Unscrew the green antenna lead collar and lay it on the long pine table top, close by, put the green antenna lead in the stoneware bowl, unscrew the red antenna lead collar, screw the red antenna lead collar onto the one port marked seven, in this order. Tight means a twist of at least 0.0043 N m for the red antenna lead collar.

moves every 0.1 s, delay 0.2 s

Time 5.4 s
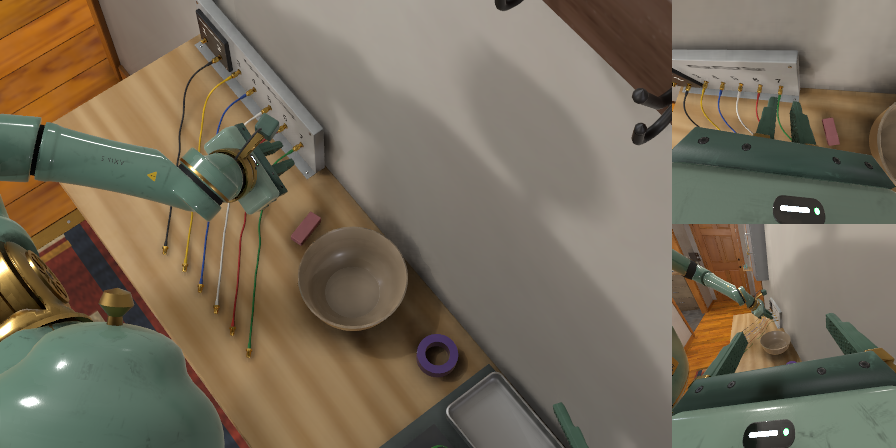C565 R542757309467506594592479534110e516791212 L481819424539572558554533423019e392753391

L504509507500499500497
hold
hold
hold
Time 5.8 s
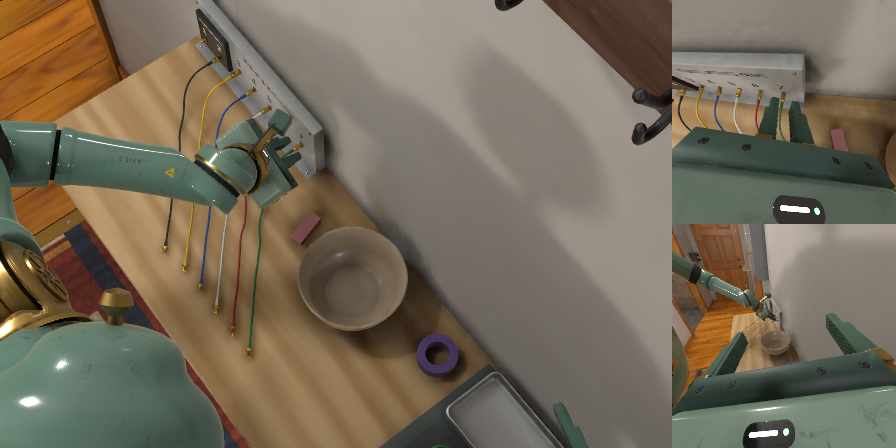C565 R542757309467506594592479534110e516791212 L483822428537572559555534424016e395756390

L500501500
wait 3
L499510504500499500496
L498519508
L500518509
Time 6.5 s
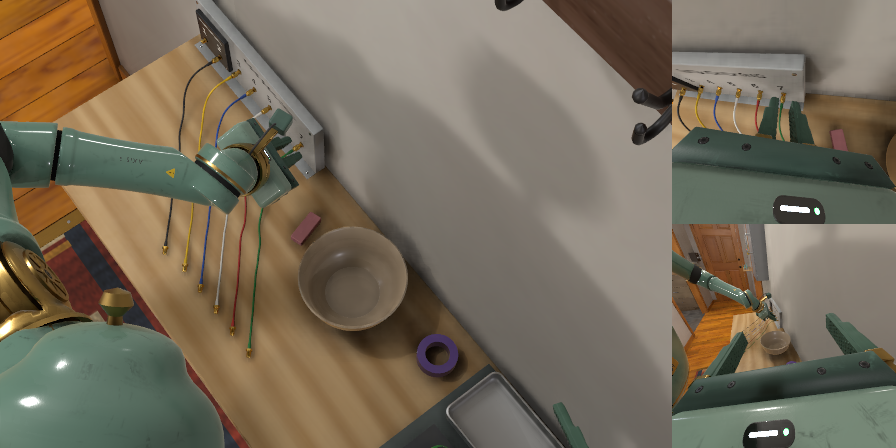C565 R542757309467506594592479534110e516791212 L482824428537572559555534424012e395757390

L503512508
L503507506
L502505504
L499502503
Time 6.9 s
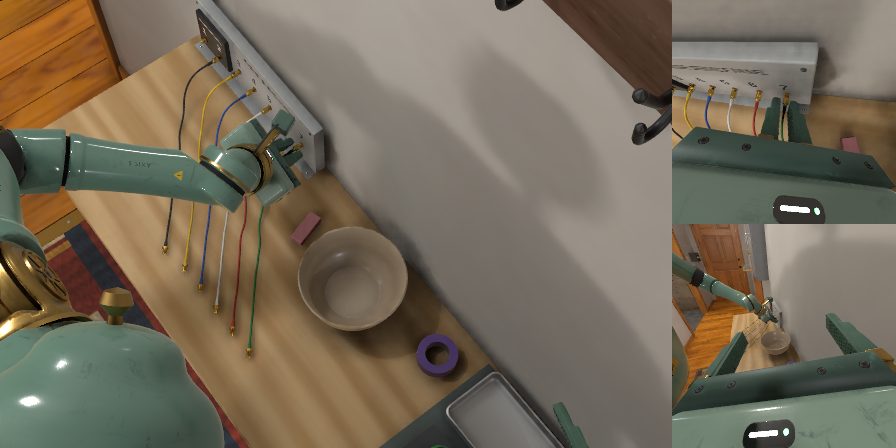C565 R542757309467506594592479534110e516791212 L483829432536572559556534424012e398760389

L497499503
L498495501
L500492499
L502495497
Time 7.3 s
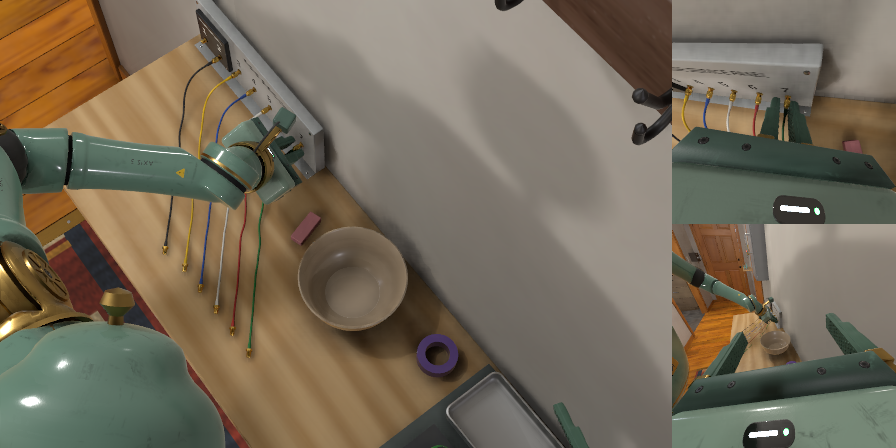C565 R542757309467506594592479534110e516791212 L483829432537572559555534424013e398760389

L504501495
L502510497
L499514502
L496510505
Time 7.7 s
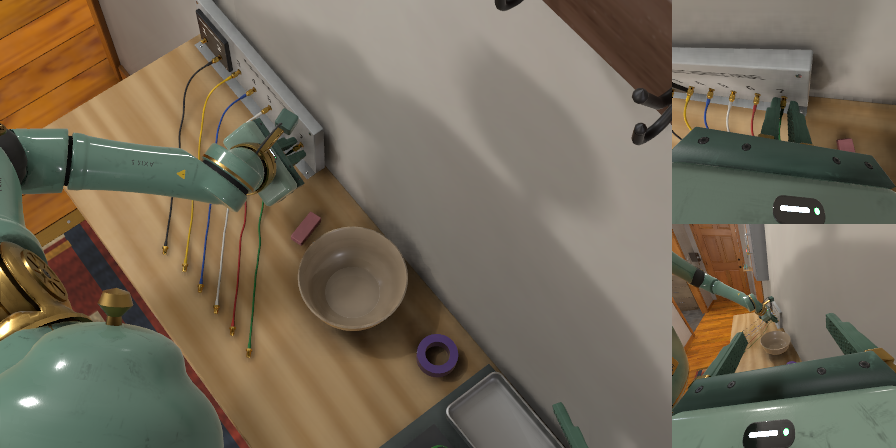C565 R542757309467506594592479534110e516791212 L484829431536572559556534424012e398761389

L495501506
L497492503
L500487498
L503491496
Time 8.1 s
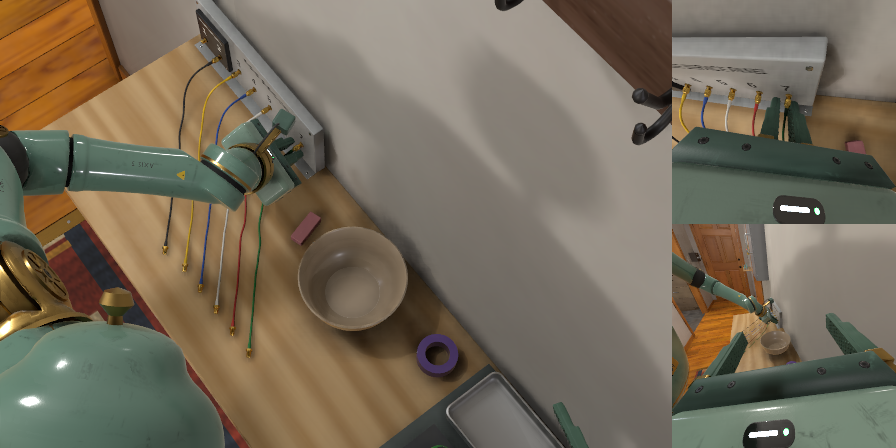C565 R542757309467506594592479534110e516791212 L483830432537572559555534424013e398760389

L504500495
L502510497
L498514502
L496510505
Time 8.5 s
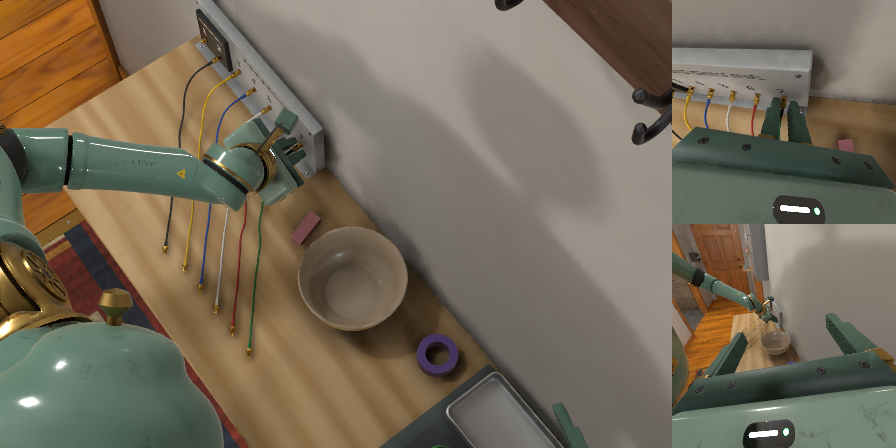C565 R542757309467506594592479534110e516791212 L484829431536572559556534424012e398760389

L495501506
L497492503
L500487498
L503491496
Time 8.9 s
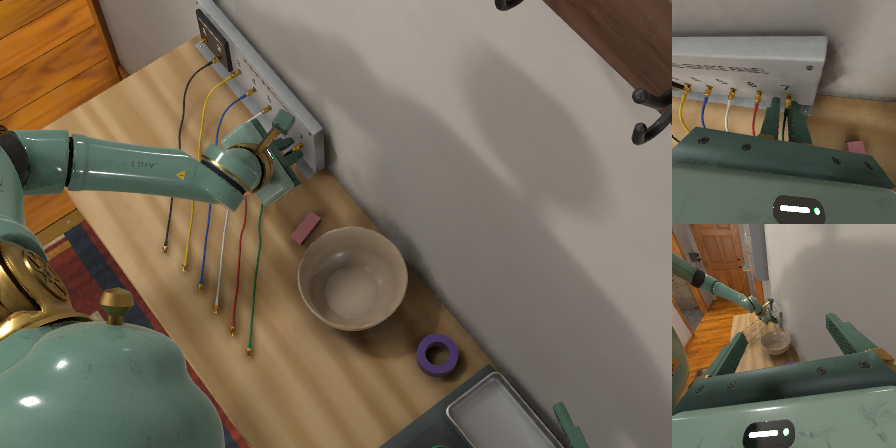C565 R542757309467506594592479534110e516791212 L483831432537572559555534424013e398760389

L504500495
L502510497
L499514502
L496510505
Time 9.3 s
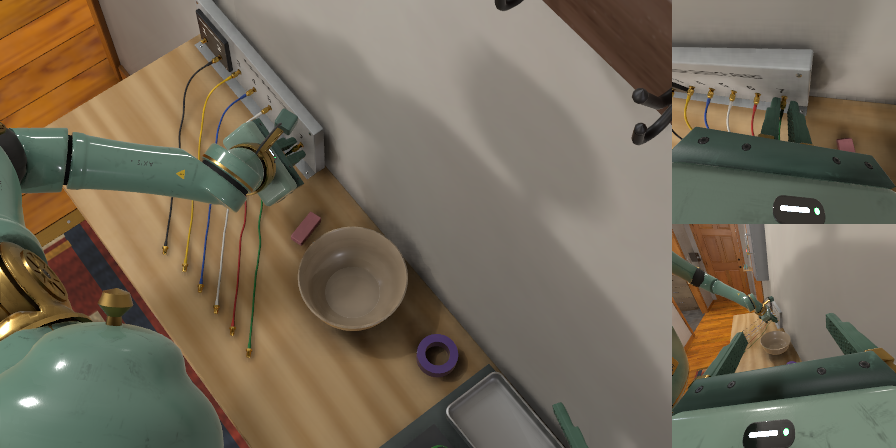C565 R542757309467506594592479534110e516791212 L484829431536572559556534424012e398760389

L495501506
L497493504
L500490499
L501493499
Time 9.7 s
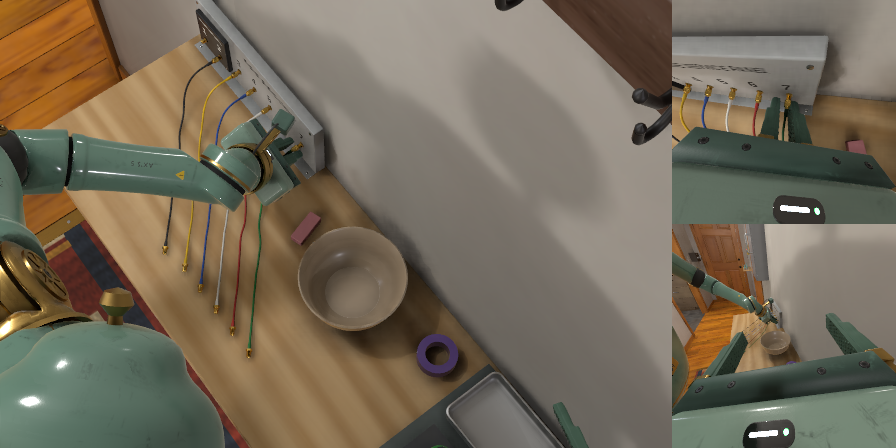C565 R542757309467506594592479534110e516791212 L483831432537572559555534424013e398760389

L501499499500499500487
L501501499
L501501499499500499500
L500500500494500495500
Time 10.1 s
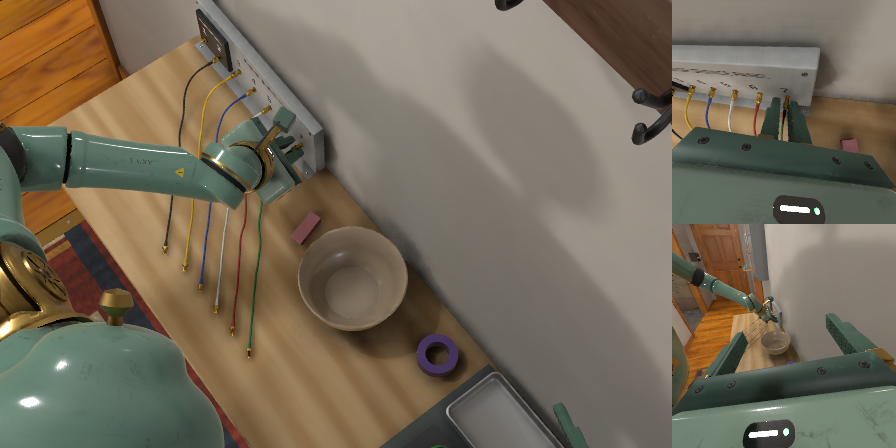C565 R542757309467506594592479534110e516791212 L483828431536572559556534424007e398759390

L500501500488500491500
L500501500485500489500
L499501499485500489500
L499501499484500489500
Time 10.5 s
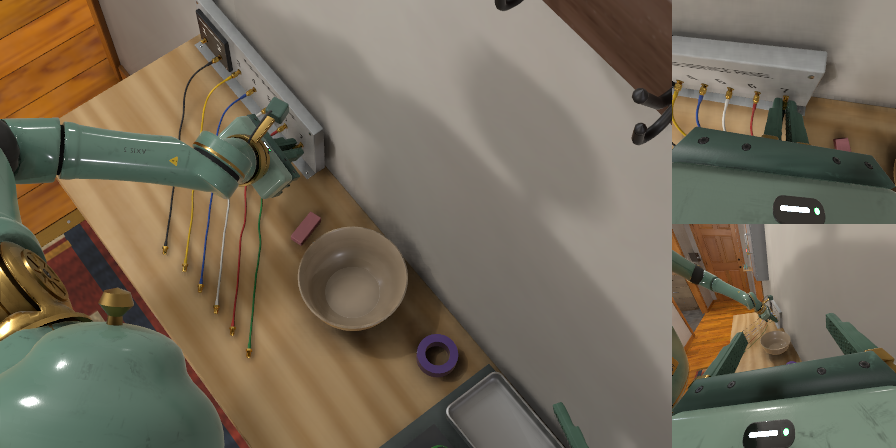C565 R542757309467506594592479534110e516791212 L484829431545576548558516420007e396755391

L499500499485500489500
L499500499490500492500
hold
L499500499
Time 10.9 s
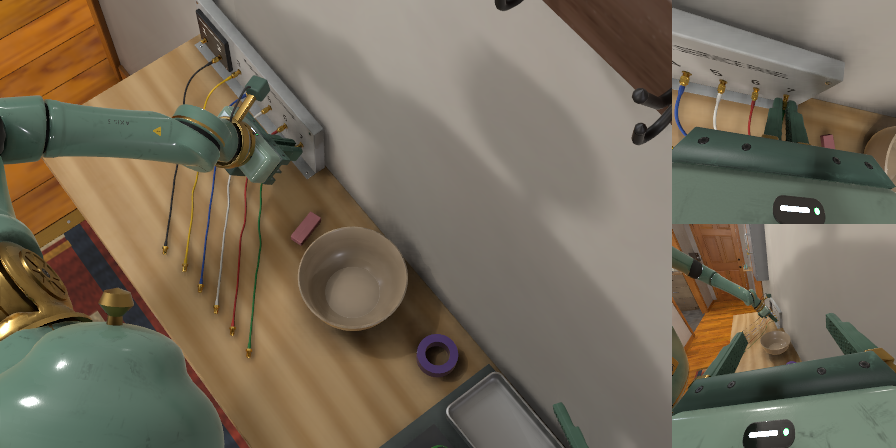C565 R542757309467506594592479534110e516791212 L483829431556576533559491420007e394750393

hold
hold
hold
L497502497500500501500
L493504495500500502500
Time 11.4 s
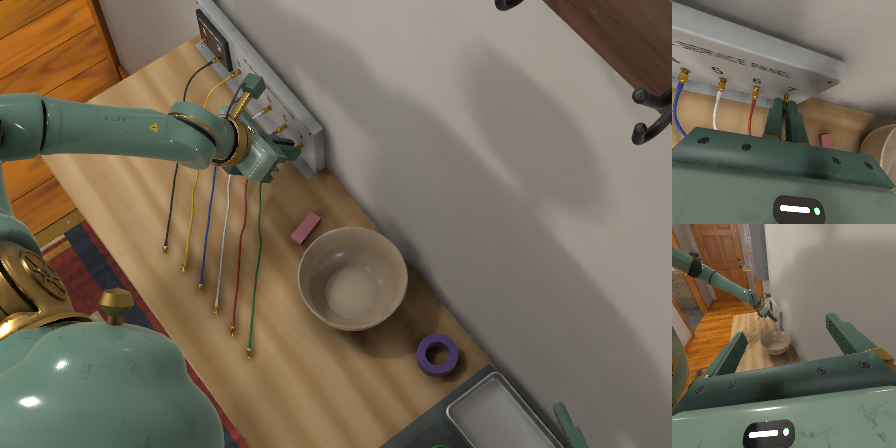C565 R542757309467506594592479534110e516791212 L483828431556576533559491420007e393749393

L490510493500500505500
L489516492500500509500
L492518493500500510500
L495517496500500508500
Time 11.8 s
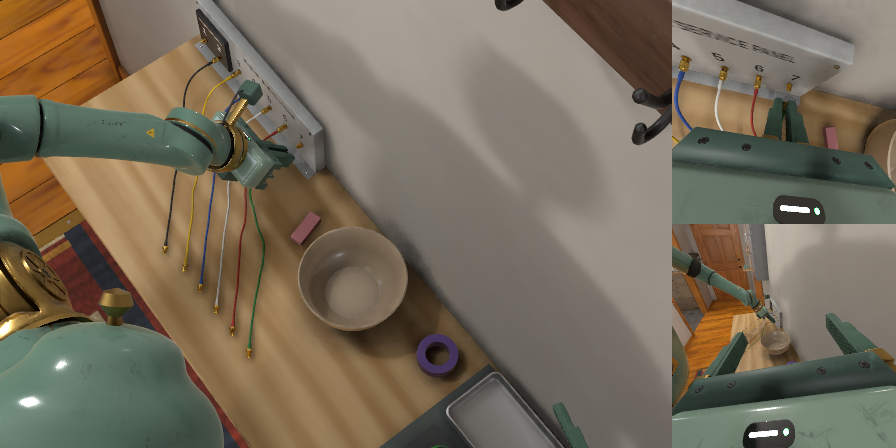C565 R542757309467506594592479534110e516791212 L479832428550580533559495420007e393750393

L497513498500500505500
L499508500
L499504500
L499502500500500500515
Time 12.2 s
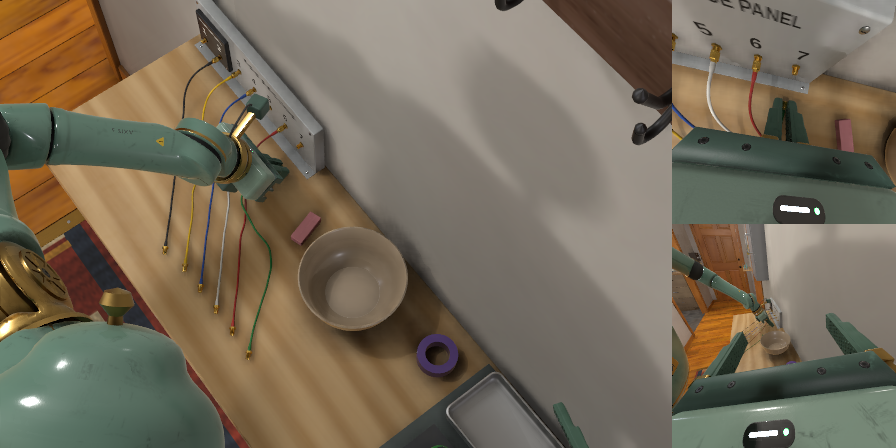C565 R542757309467506594592479534110e516791212 L478837427544584532560500420007e395752393

L500501500
hold
hold
hold
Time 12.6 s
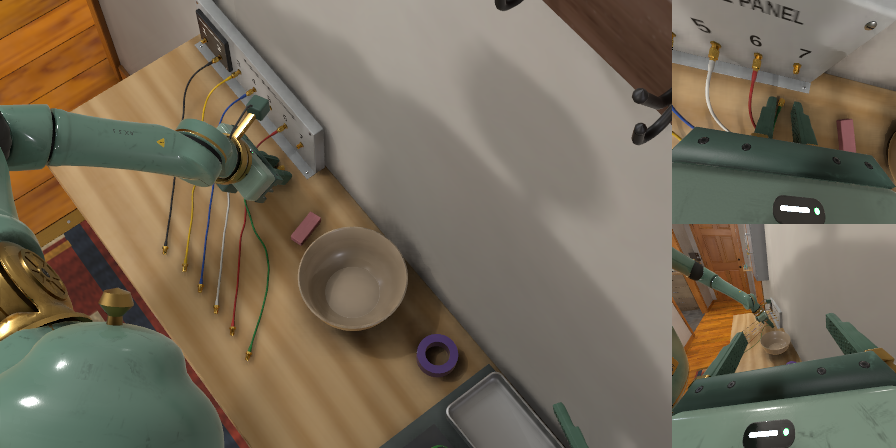C565 R542757309467506594592479534110e516791212 L478837427544584532560500420022e395753392

hold
L499495499500500499500
L497488497501500499500
L496481494502498498500
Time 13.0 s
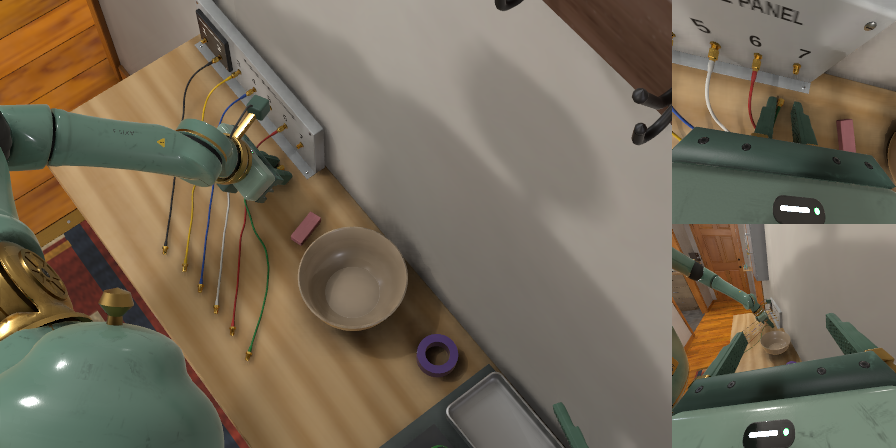C565 R542757309467506594592479534110e516791212 L478837427544584532560500420022e395752393

L496478489502495498504
L495482483501491498500
L496488477502487498504
L496494473502483498500e493512491
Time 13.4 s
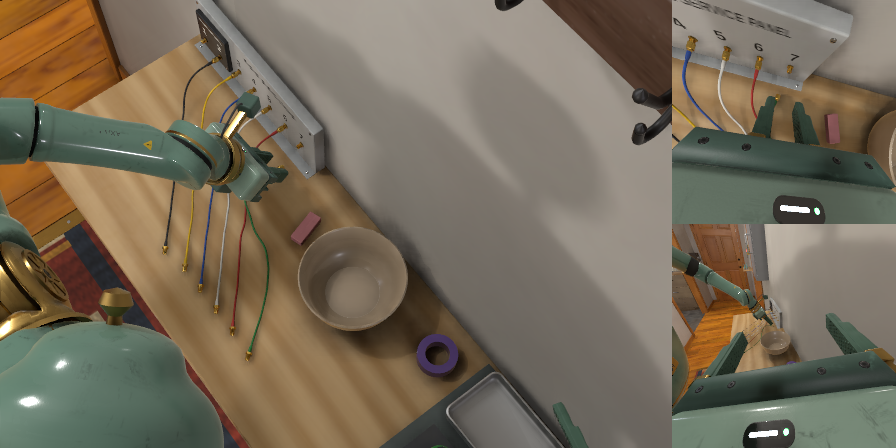C565 R542757309467506594592479534110e516791212 L476828424544582537564501423026e391748393

L496498471502482498505e496520488
L494503468501481498500
L493506465501481499506
L493508465501481500500
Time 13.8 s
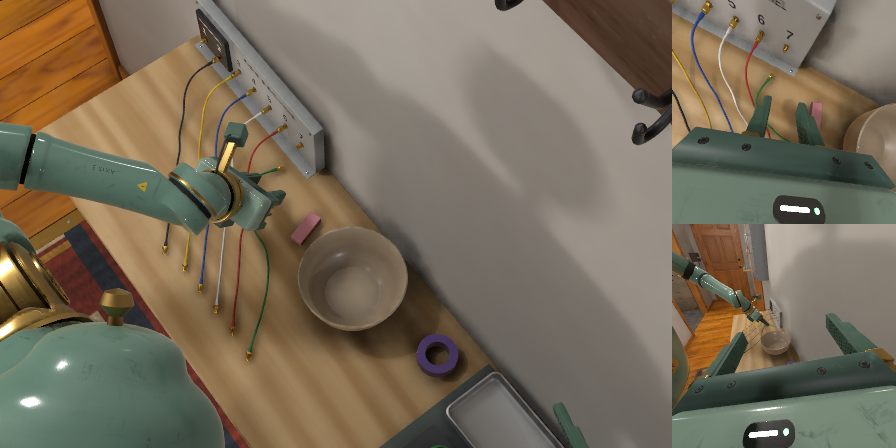C565 R542757309467506594592479534110e516792212 L474826412536579549580500440035e388752389

L493509467500483500500
L494509474500487500500
L496507482500491501500
L498504492
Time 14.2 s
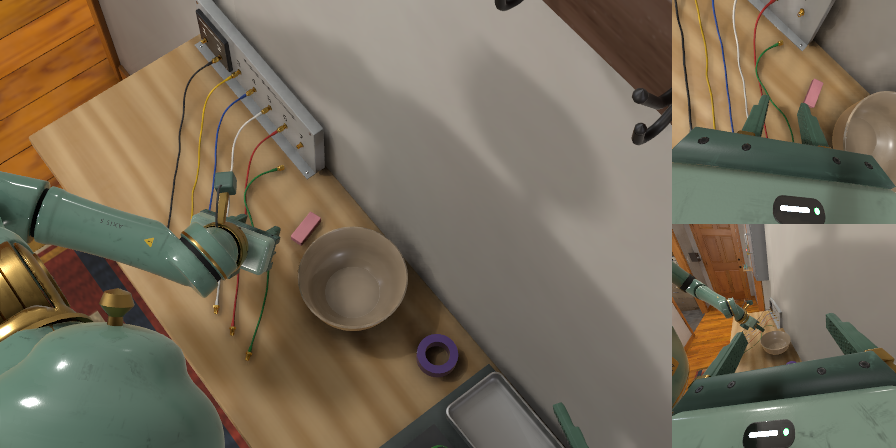C565 R542757309467506594592479534110e516792212 L471829397522579558594499465041e390767379

L499502497500499500500
hold
hold
hold
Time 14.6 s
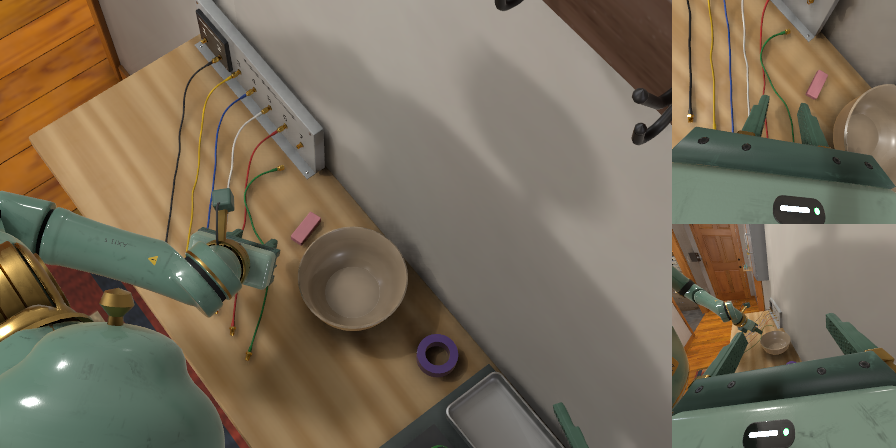C565 R542757309467506594592479534110e516792212 L470829395520579559595500468041e390770377

L502505503498502501477
L503509506496504502500
L504513508495505502500
L504515509495505502500
L503515506496504501500
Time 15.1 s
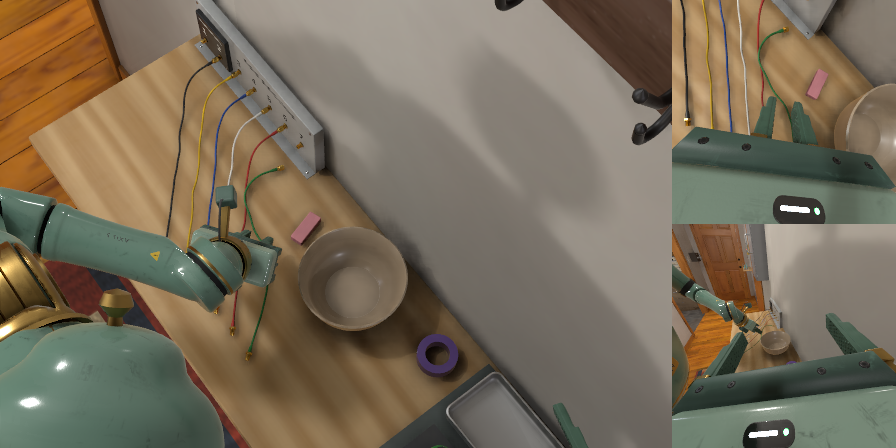C565 R542757309467506594592479534110e516792212 L471831396520581556594500466018e391769378

L502512503498503500500
L501510500
L500508500
hold
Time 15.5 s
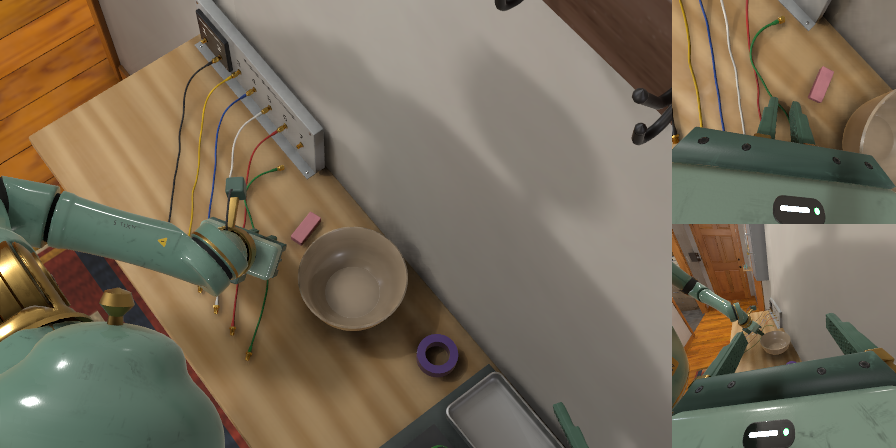C565 R542757309467506594592479534110e516792212 L472836399522584550592500460018e392768380

hold
L500504500499500500482
hold
L500504499
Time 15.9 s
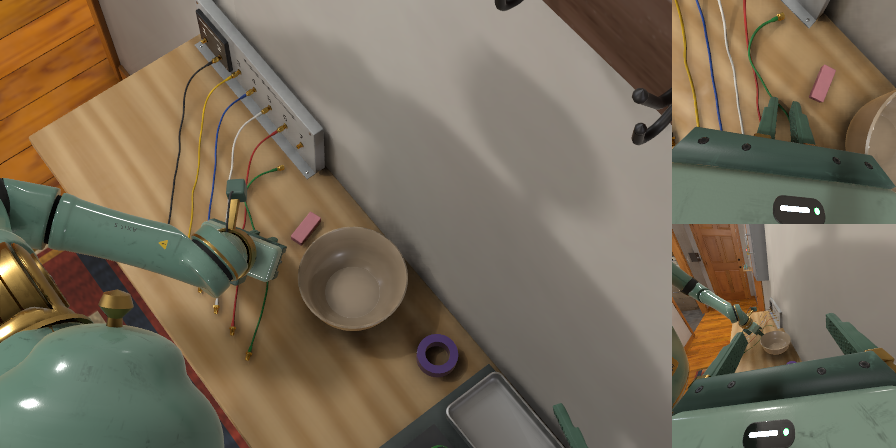C565 R542757308467506594592479534110e516792212 L472838399522584550592500460018e392768380

hold
hold
hold
hold
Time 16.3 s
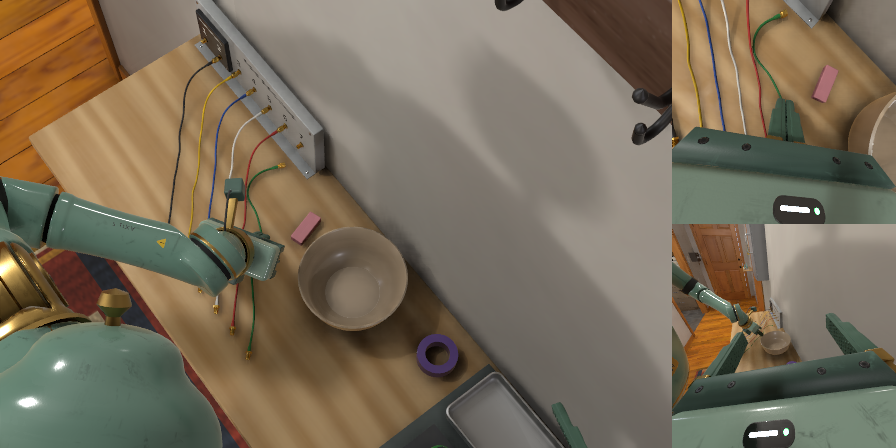C565 R541757309467506594592479534110e516792212 L471838399521584550592501460000e392768380

hold
L503500499
L502495499
L501488500
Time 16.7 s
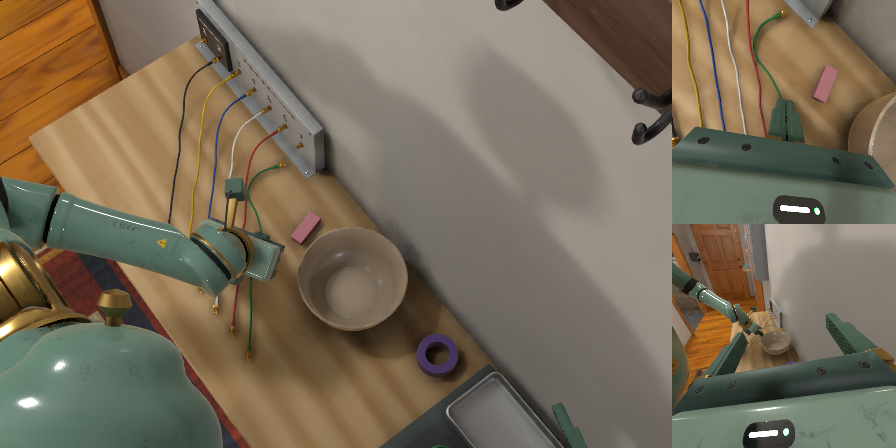C565 R541757309467506594592479534110e516792212 L471838399521584550592501460000e392768380

L499480500
L498473501
L499468501
L500462501
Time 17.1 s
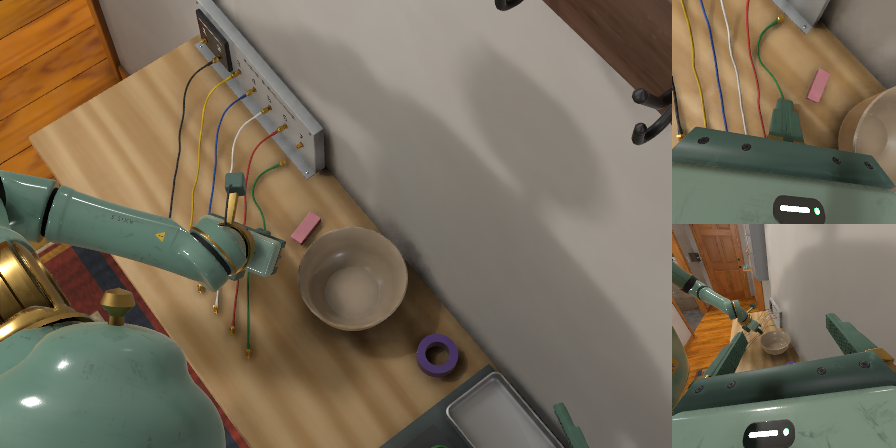C565 R542757309467506594592479534110e516792212 L472831399522584550592500460000e391764383

L501457501500502501500
L503456499500504501500
L506457497500506501500
L509458495499509501500
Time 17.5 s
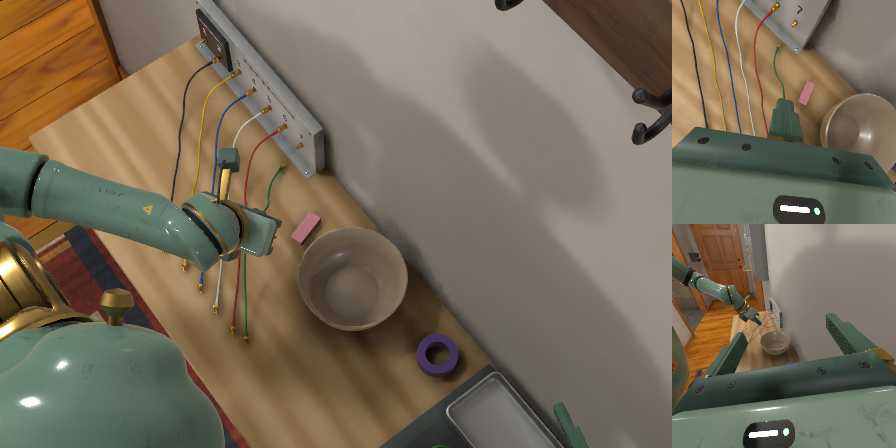C565 R542757309467506594592479534110e516792212 L472813399523584549591500458000e389756388

L512460493499511501500
L515463491499514501500
L517464490499515502500e512494509
L520468488499516502500
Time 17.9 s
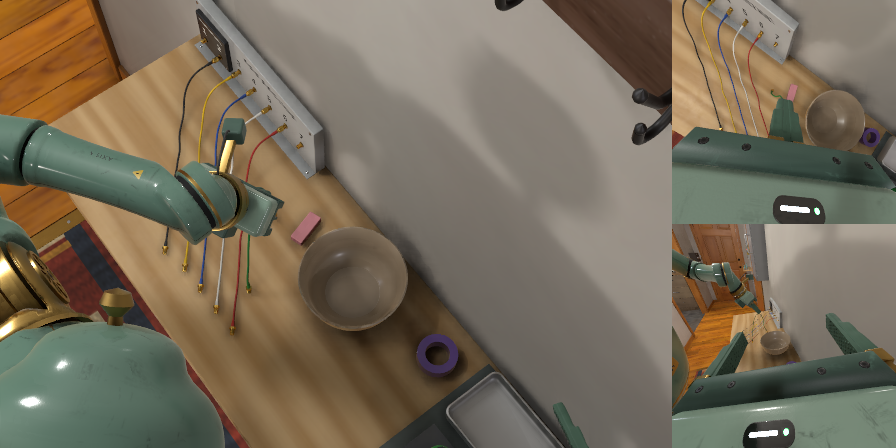C565 R542757309467506594592479534110e516792212 L477795397529585544584500446000e392749393

L523470487499515500500
L525474486500513499500
L526478486501511499500
L529483486501509498500
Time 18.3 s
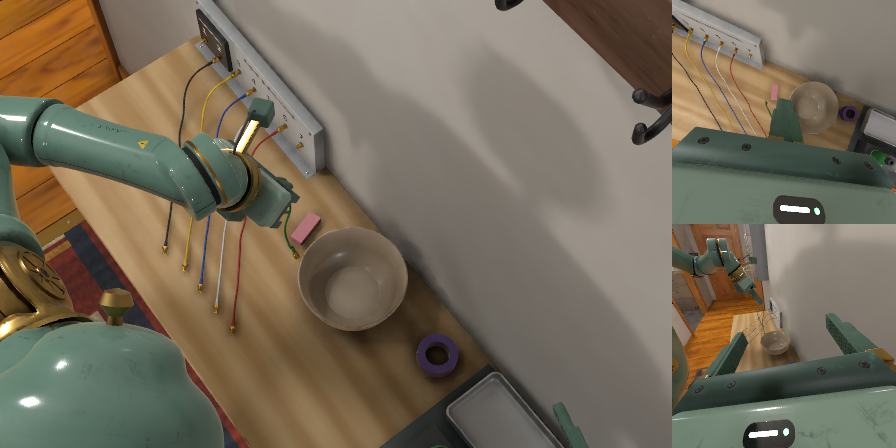C565 R542757309467506594592479534110e516792212 L486781391537586536570500428000e400750396

L530487486502507497500
L528492487502504496500
L525495488503502496500
L514499493
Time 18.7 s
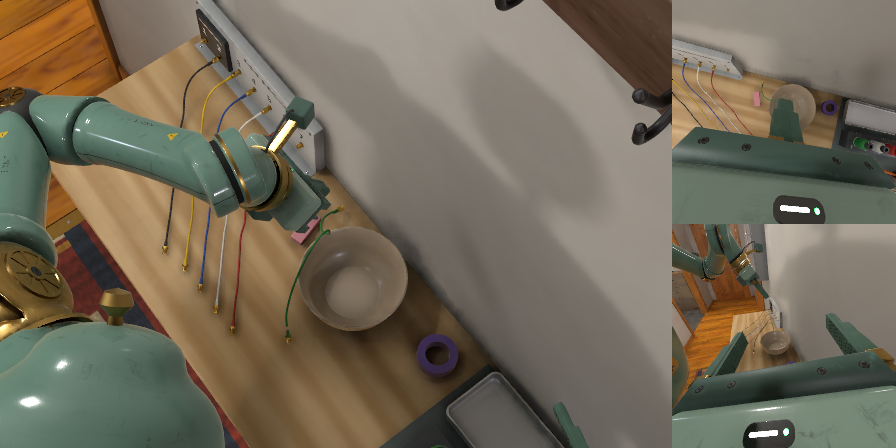C565 R542757309467506594592479534110e516792212 L498773385543584533560500420000e415755396

L505500497
hold
L499501500
hold
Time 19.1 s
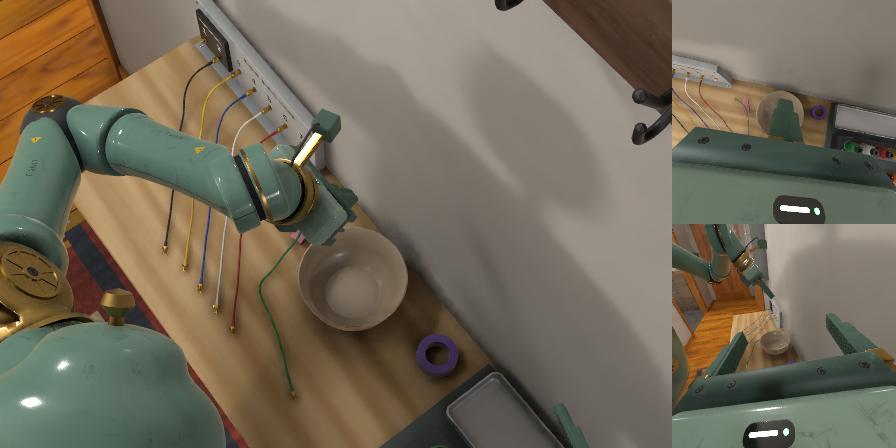C565 R542757309467506594592479534110e516792212 L503772382546582534559500420000e420757396

L500501500
hold
hold
hold
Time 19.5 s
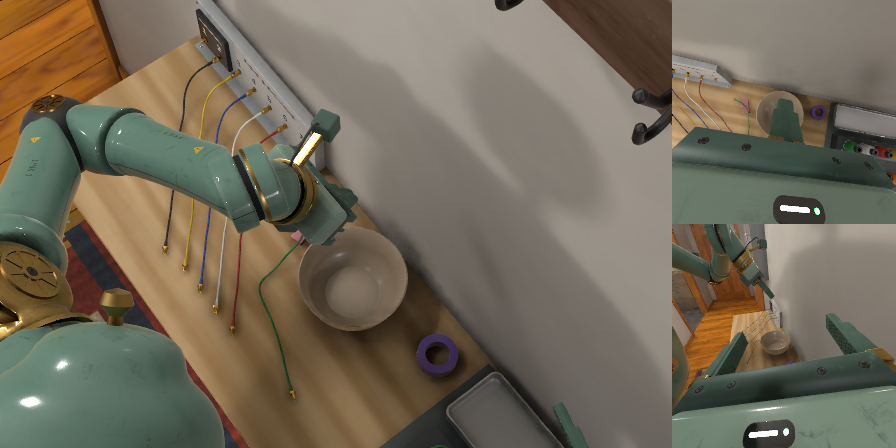C565 R542757309467506594592479534110e516792212 L503772383546582534559500420000e420757396

hold
hold
hold
hold
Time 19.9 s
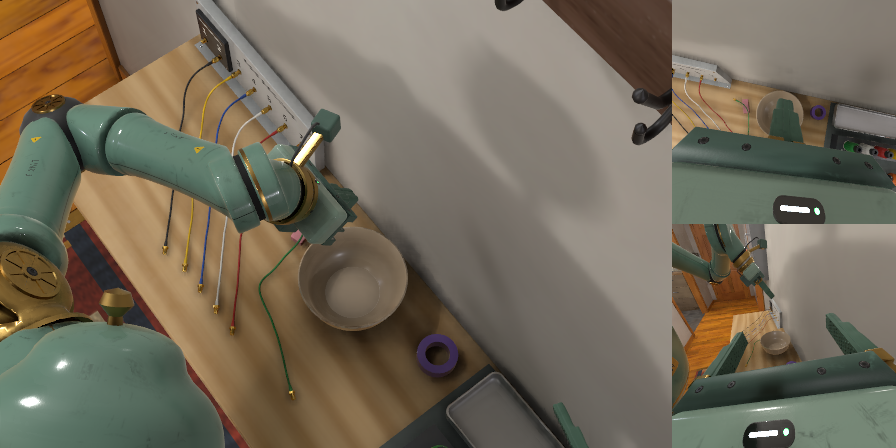C565 R542757309467506594592479534110e516792212 L503772383546582534559500420000e420757396

hold
hold
hold
hold
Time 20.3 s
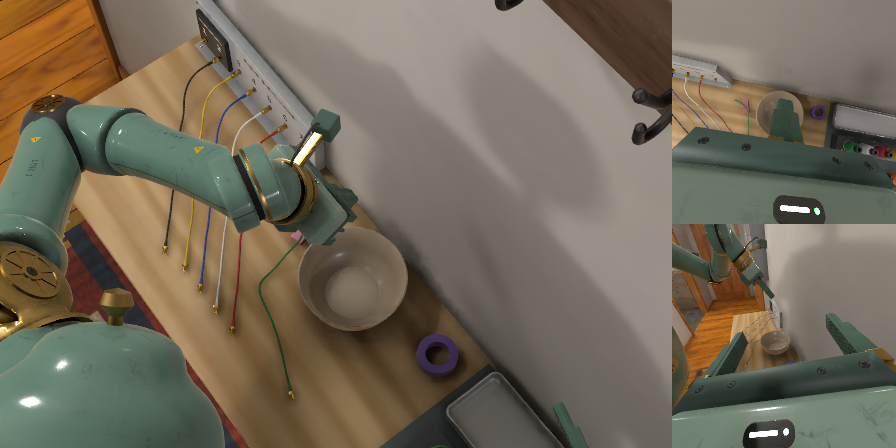C565 R542757309467506594592479534110e516792212 L503772383546582534559500420000e420757396

hold
hold
hold
hold
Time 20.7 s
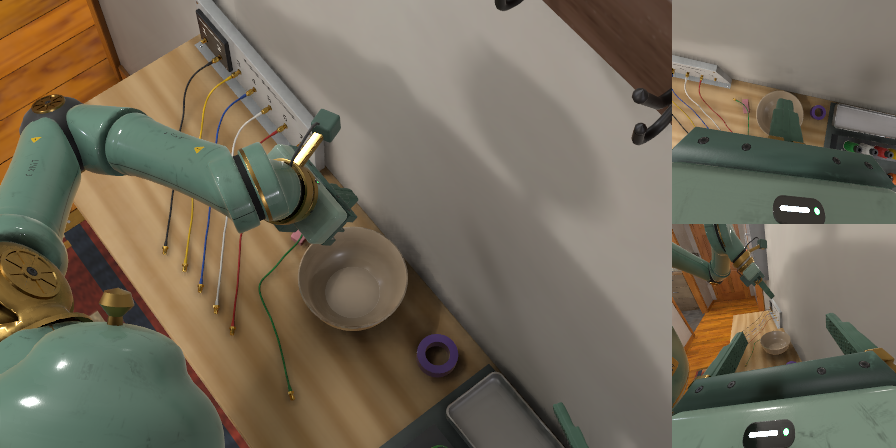C565 R542757309467506594592479534110e516792212 L503772383546582534559500420000e420757396

hold
hold
hold
hold
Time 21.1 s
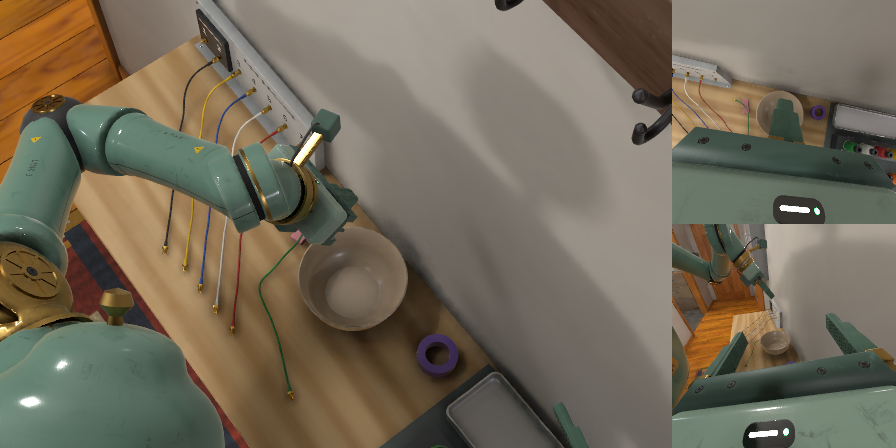C565 R542757309467506594592479534110e516792212 L503772383546582534559500420000e420757396

hold
hold
hold
hold
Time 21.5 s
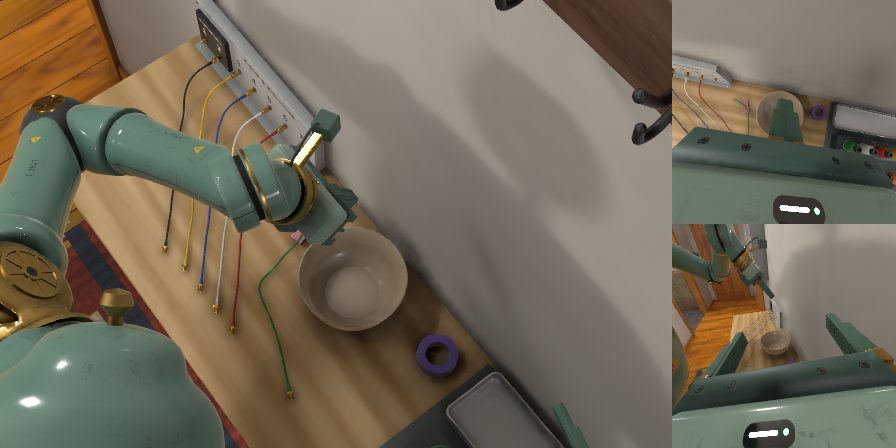C565 R542757309467506594592479534110e516792212 L503772383546582534559500420000e420757396

hold
hold
hold
hold
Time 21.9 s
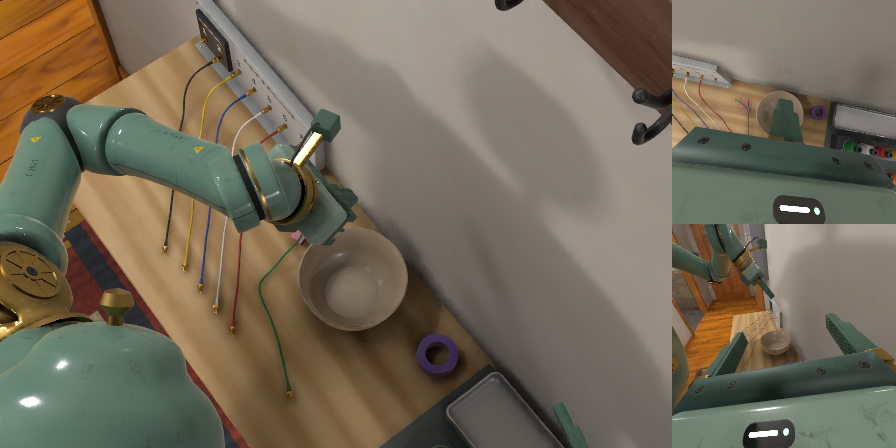C565 R542757309467506594592479534110e516792212 L503772383546582534559500420000e420757396

hold
hold
hold
hold
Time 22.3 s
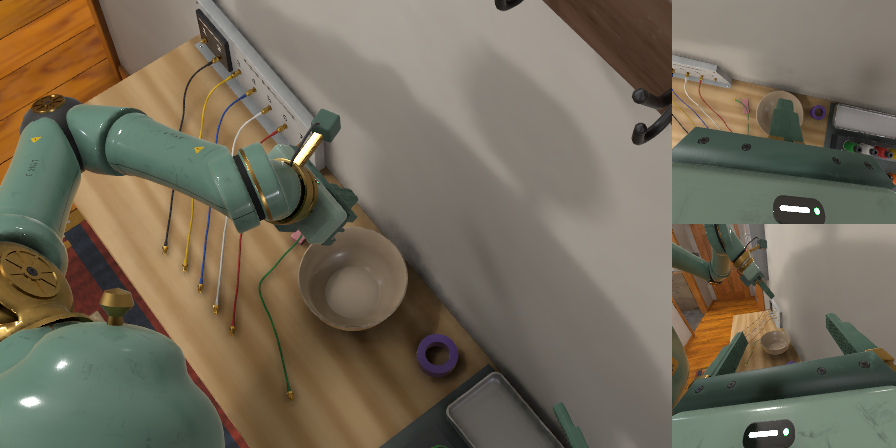C565 R542757309467506594592479534110e516792212 L503772383546582534559500420000e420757396

hold
hold
hold
hold
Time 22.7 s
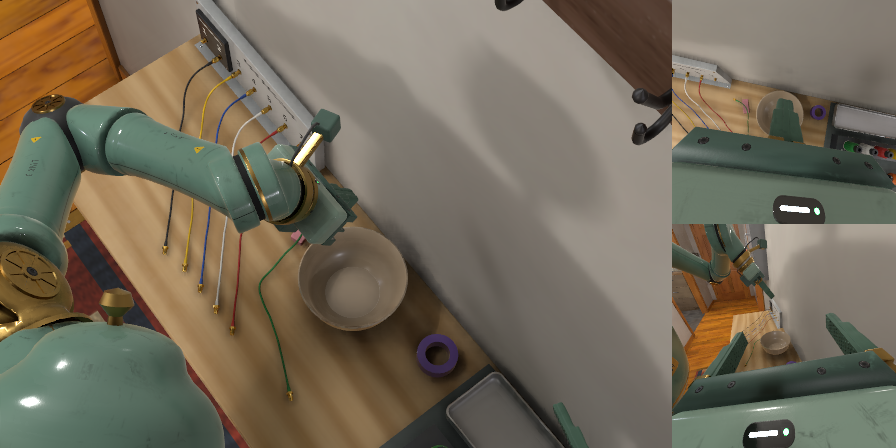C565 R542757309467506594592479534110e516792212 L503772383546582534559500420000e420757396

hold
hold
hold
hold
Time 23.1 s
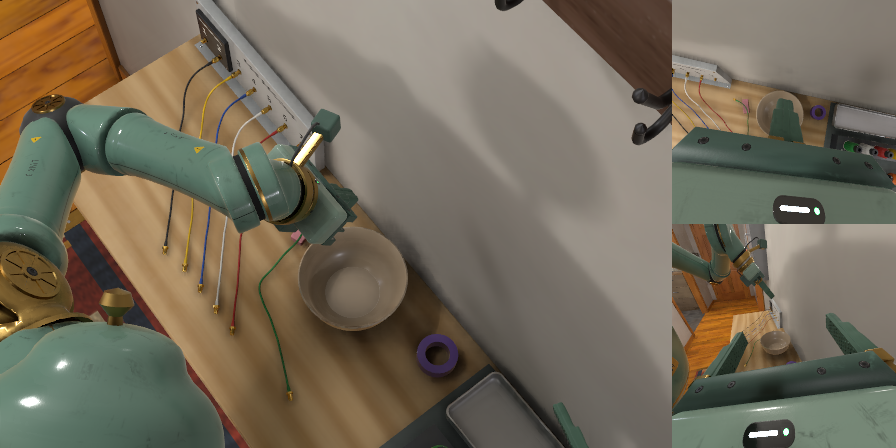C565 R542757309467506594592479534110e516792212 L503772383546582534559500420000e420757396

hold
hold
hold
hold
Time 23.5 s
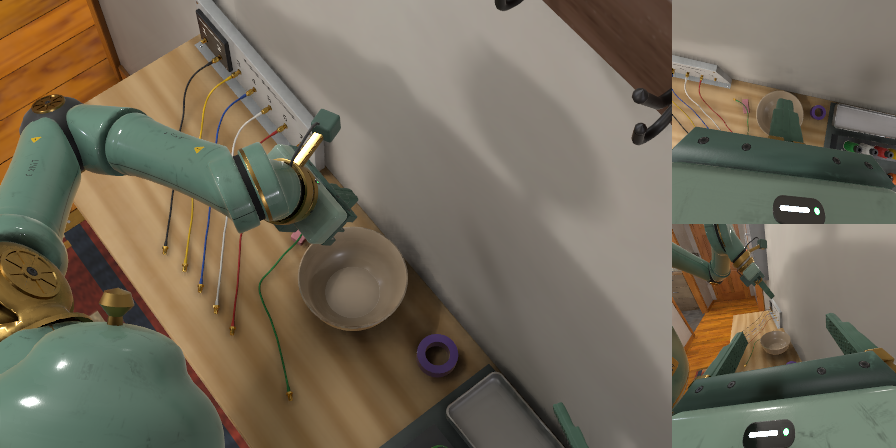C565 R542757309467506594592479534110e516792212 L503772383546582534559500420000e420757396

hold
hold
hold
hold
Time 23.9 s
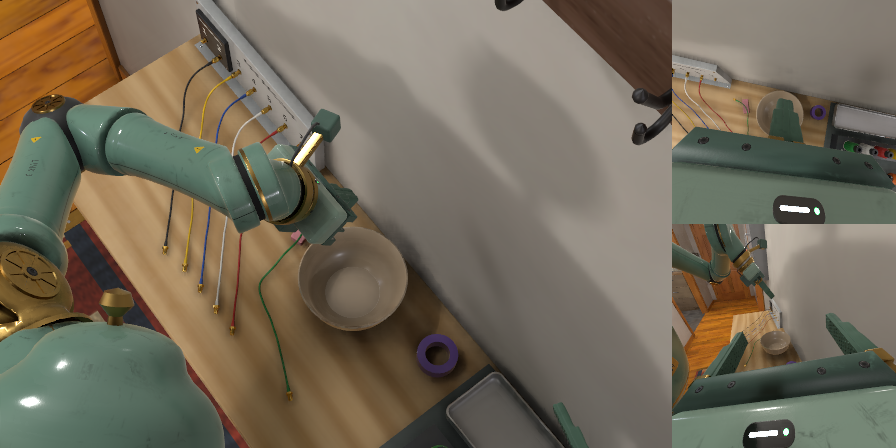C565 R542757309467506594592479534110e516792212 L503772383546582534559500420000e420757396

hold
hold
L499502500
L497506500500499500500
